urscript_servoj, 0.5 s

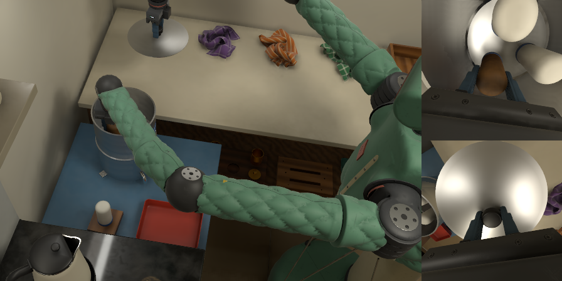R joints 102 45 -95 74 -83 94 -148, 940 -390 409, 0 0 -100, -4 -100 0, 35. L joints 96 11 -106 60 -78 79 148, 983 -29 241, 1 0 -100, -98 -18 -1, 49. Torso joints 672. Camera 478 941 1608, 10 -60 -80, -96 -26 8
servoj([1.7729, 0.7831, -1.6603, 1.2980, -1.4569, 1.6492, -2.5879]) # right
rq_move(175) # right
servoj([1.6693, 0.1931, -1.8572, 1.0517, -1.3638, 1.3760, 2.5816]) # left
rq_move(141) # left
set_torso([0.672])

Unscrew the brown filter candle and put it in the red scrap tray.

rq_move(197) # right
servoj([1.6801, 0.1908, -1.8669, 1.0505, -1.3501, 1.3783, 2.8672]) # left
rq_move(164) # left
